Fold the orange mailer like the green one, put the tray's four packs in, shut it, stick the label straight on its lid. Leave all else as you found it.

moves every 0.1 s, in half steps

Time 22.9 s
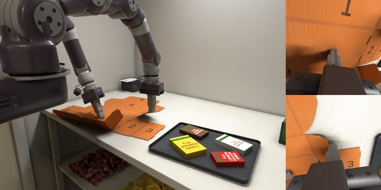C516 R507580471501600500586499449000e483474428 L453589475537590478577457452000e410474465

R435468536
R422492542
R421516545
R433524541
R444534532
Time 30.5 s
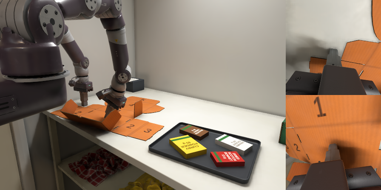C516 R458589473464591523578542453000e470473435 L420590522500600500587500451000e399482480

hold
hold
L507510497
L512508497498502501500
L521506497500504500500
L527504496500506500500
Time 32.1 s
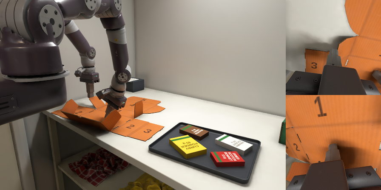C516 R458589473465591522578541453000e470473434 L432576518499600502585501447000e404472475

L574498451
R503502501500500500510 L490500511500500500500
R504500500500500500505
L473494517
R497504497
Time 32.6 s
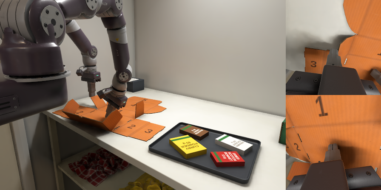C516 R459589473465591522578542453000e471472434 L432576518499600501585501447000e405471474

hold
hold
hold
R497508497 L504502498
R497510497 L514504496500502500500
L532504483499504498500
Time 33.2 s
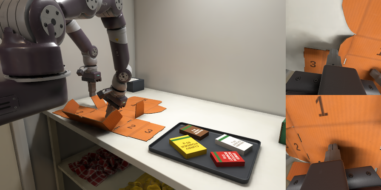C516 R459589473465591523578542453000e471473434 L434576518499600501585501447000e405472474

L548502471
L559504464
L563512460
L557528461
L545538468
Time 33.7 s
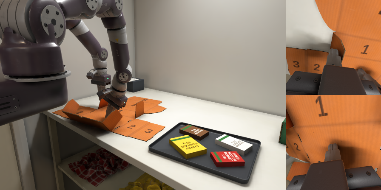C516 R459589473465591523578542453000e471473434 L449579509500600501584501446000e414476469

L528540480
L515536489
L506528495
L503518497
L498500501
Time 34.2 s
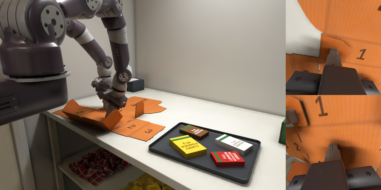C516 R459589473465591523578542453000e471473434 L453588506500600501584501446000e417484468

L495486502
L484466509
L473448517
L451436527
L439430535500504500500
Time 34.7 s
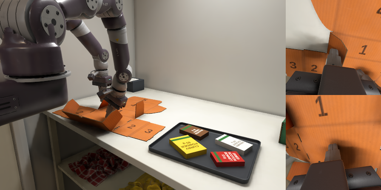C516 R459589473465591523578542453000e471473434 L447578510500600501584500446000e413474469

L452430524500522500500
L475440507498544501512
L493464499499560503500
L501484497499570503528
L505496498500574500500
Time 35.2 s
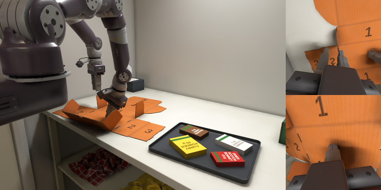C516 R459589473465591523578542453000e471473434 L441566513500600501554501416028e408464469

L505498498500574500517
L505498498500572500500
L505496498500572500516
L505496498500574500500
L505498498500572500517
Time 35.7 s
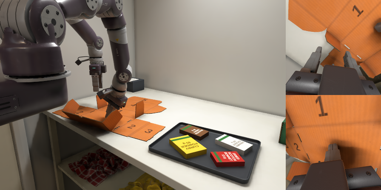C516 R459589473465591523578542453000e471473434 L443565512500600501488501401061e408464469

L505498496500564500500
L505498496500554500512
L503498497500540500500
L500498500500524500504
L500498500500512500500
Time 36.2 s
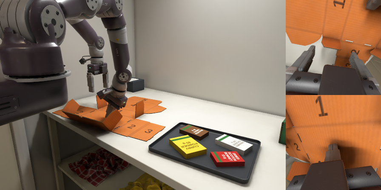C516 R459589473465591523578542453000e471473434 L444565512500600501447501415094e409465468

hold
hold
hold
L498510501
R497510497 L498524501
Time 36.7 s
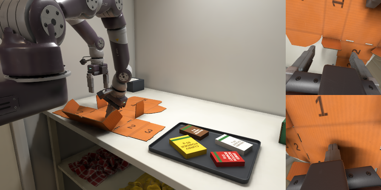C516 R459589473465591523578542453000e471473434 L444567512500600500445500416094e409465469

L498544501
R497512497 L496558502
L493548494500498500500
L487526482
L479490468498500501500
